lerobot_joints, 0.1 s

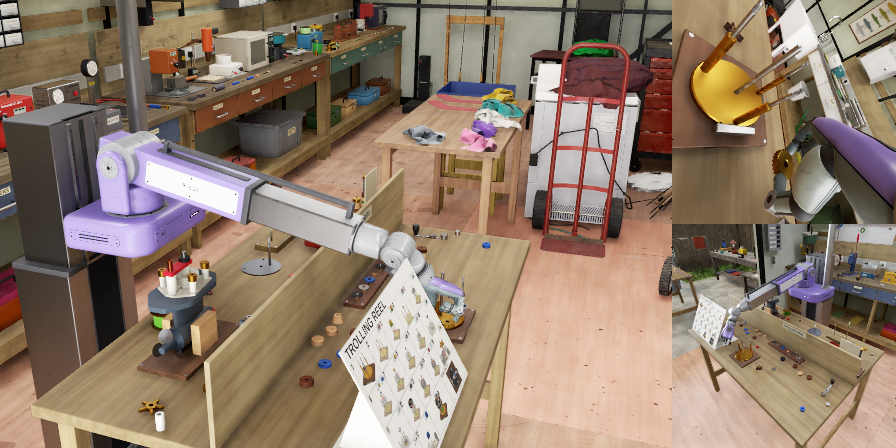R joints 1 79 241 22 -42 -64, 874 31 64, 24 -24 -94, 70 71 0, 11, tips 17 25 104, 17 71 105, 7 33 70, -8 29 64, -17 31 57. Torso joints 701. Base. Camera 1161 -1478 907, -33 87 -36, 94 35 0
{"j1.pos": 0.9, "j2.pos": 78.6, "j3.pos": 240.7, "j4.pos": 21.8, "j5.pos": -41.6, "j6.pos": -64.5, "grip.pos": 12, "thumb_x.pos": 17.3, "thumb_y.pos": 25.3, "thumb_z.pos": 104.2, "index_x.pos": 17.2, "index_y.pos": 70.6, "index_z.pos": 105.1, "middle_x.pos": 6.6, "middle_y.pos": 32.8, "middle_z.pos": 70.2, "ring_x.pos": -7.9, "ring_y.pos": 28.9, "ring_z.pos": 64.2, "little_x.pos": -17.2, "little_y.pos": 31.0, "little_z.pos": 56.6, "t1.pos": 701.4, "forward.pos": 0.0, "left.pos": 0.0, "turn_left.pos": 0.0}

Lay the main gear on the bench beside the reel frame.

{"j1.pos": 1.6, "j2.pos": 75.6, "j3.pos": 262.4, "j4.pos": 20.0, "j5.pos": -37.3, "j6.pos": -61.6, "grip.pos": 0, "thumb_x.pos": 17.1, "thumb_y.pos": 30.8, "thumb_z.pos": 102.1, "index_x.pos": 18.1, "index_y.pos": 64.0, "index_z.pos": 103.1, "middle_x.pos": 6.6, "middle_y.pos": 32.8, "middle_z.pos": 70.1, "ring_x.pos": -8.0, "ring_y.pos": 29.0, "ring_z.pos": 63.2, "little_x.pos": -16.5, "little_y.pos": 31.3, "little_z.pos": 57.8, "t1.pos": 701.5, "forward.pos": 0.1, "left.pos": 0.0, "turn_left.pos": 0.0}
